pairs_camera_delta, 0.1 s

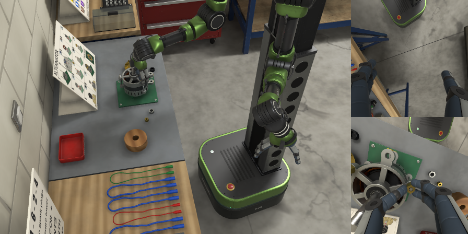R -161 -181 1875, 6 68 73, 55 59 -60, 7, tips 0 -12 145, 12 12 146, -12 12 146. L 372 144 1421, 3 65 76, 96 19 -20, 126, tips 0 75 145, 12 -74 147, -12 -74 147. Base. Camera 1439, -3 -65 -76

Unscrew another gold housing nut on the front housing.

R: position x=-1 y=+1 z=-1 rotation rx=-1.1 ry=-23.6 rz=-26.5 grip=-7 thumb thumb_x=+0 thumb_y=+12 thumb_z=-5 index index_x=+0 index_y=-8 index_z=-3 middle middle_x=+0 middle_y=-9 middle_z=-4 | L: position x=+0 y=+0 z=+0 | base forward=+0 left=+0 turn_left=+0.0
